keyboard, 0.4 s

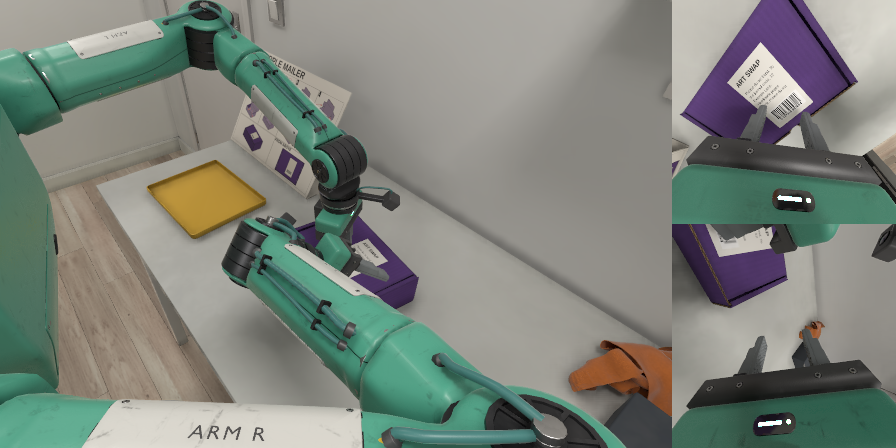R 63 488 406, 75 62 25, 54 -78 32, 53. L 21 550 553, 4 100 2, -41 3 -91, 50. Base. Camera 660, 1 65 76, 100 -2 0

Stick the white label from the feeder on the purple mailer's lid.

R> r1 s1 z17 L> a42 r39 w48 z20
